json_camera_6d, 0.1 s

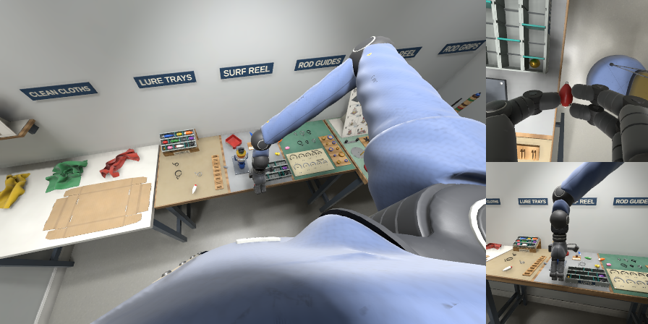R 80 136 946, 0 56 83, 26 80 -54, 13, tips 0 -21 159, 15 15 160, -15 15 160. Head -15 56. Camera 937, 0 -55 -83
{"arm": {"position": [0.080, 0.136, 0.946], "rotation": [0.964, -0.220, 0.146, 0.264, 0.798, -0.541], "gripper": 0.013, "thumb": [0.000, -0.021, 0.159], "index": [0.015, 0.015, 0.160], "middle": [-0.015, 0.015, 0.160]}, "head": [-0.263, 0.979]}

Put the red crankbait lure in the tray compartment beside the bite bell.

{"arm": {"position": [0.107, 0.097, 0.972], "rotation": [0.971, -0.203, 0.126, 0.239, 0.802, -0.547], "gripper": 0.000, "thumb": [0.000, -0.013, 0.155], "index": [0.015, 0.008, 0.157], "middle": [-0.015, 0.010, 0.157]}, "head": [-0.261, 0.979]}
